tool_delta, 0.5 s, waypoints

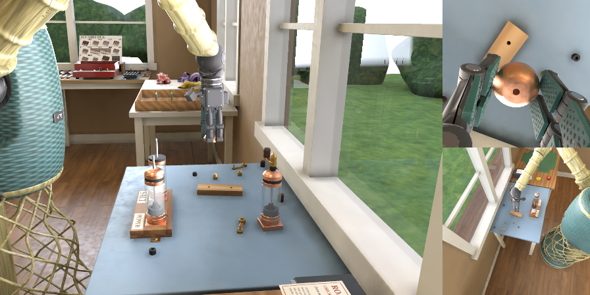R -26 326 1180, 1 100 0, -29 0 96, 46. Base. Camera 1310, 0 30 95, 100 -1 0

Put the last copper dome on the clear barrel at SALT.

R675443446500501500490 B500500500
